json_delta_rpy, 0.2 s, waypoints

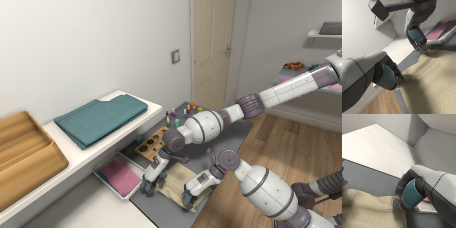R 876 227 41, 5 6 -100, 66 75 8, 31, tips 21 32 153, 30 84 155, 6 84 154. L 703 254 42, 20 20 -96, -67 -69 -28, 0, tips 21 -53 152, 30 -66 154, 6 -67 154. Base. Camera 628 605 755, 27 -78 -57, -96 -27 -9

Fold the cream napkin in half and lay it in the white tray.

{"right": {"position": {"x": -1.4, "y": -8.8, "z": 8.0}, "rotation": {"roll": 0.5, "pitch": -0.1, "yaw": 0.5}, "grip": 0.31, "thumb": {"thumb_x": 0.0, "thumb_y": -4.0, "thumb_z": 0.0}, "index": {"index_x": 0.0, "index_y": 4.0, "index_z": 0.0}, "middle": {"middle_x": 0.0, "middle_y": 4.0, "middle_z": 0.0}}, "left": {"position": {"x": -3.7, "y": -7.4, "z": -4.3}, "rotation": {"roll": -2.8, "pitch": 2.9, "yaw": -0.1}, "thumb": {"thumb_x": 0.9, "thumb_y": -4.0, "thumb_z": -1.4}, "index": {"index_x": 0.2, "index_y": 3.5, "index_z": -1.1}, "middle": {"middle_x": -0.7, "middle_y": 1.8, "middle_z": -1.2}}, "base": {"forward": 0.1, "left": 0.0, "turn_left": 0.0}}
